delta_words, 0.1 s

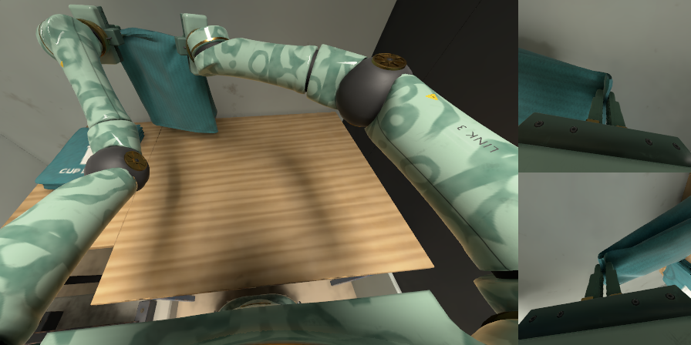R -192 150 566, -49 14 86, -7 98 -20, 7. L -410 143 624, -15 14 98, 5 -99 15, 8. Base. Head -5 52. Camera 567, 0 79 62, 100 0 0

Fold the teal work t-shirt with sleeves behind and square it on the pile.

R up 1 near 1 tipaway 0 close 1 L right 5 down 12 away 1 close 1 B500500500 E501500
